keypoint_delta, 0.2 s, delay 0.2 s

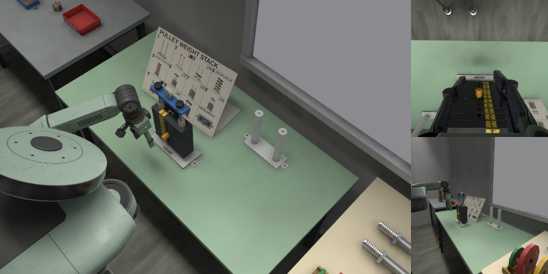R -233 1229 851, 9 99 8, -69 0 72, 56. Base. Camera 1418, -1 82 57, 100 1 0

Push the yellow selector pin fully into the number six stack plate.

done
